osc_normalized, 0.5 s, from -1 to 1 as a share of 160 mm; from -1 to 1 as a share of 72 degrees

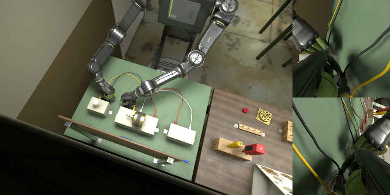R 635 -289 36, 62 0 -78, -9 99 -7, 1, tips 20 34 107, 18 56 108, 7 45 63, -10 43 56, -22 42 51. L 638 -157 36, 62 0 -78, 9 99 7, 1, tips 22 -35 107, 19 -56 108, 7 -45 63, -10 -43 56, -22 -42 51. Base. Camera 925 47 1057, -36 -10 -93, -32 95 2

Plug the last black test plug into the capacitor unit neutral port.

[0.048, 0.003, 0.011, 0.003, 0.002, 0.023, 1.00, -0.009, -0.003, 0.003, 0.000, 0.000, 0.000, 0.000, 0.000, 0.000, 0.000, 0.000, 0.000, 0.000, 0.000, 0.000, 0.063, 0.013, 0.003, -0.002, 0.000, -0.053, 1.00, 0.003, 0.005, 0.000, -0.001, 0.007, -0.005, 0.000, 0.000, 0.000, 0.000, 0.000, 0.000, 0.000, 0.000, 0.000, -0.002, 0.000, -0.001]
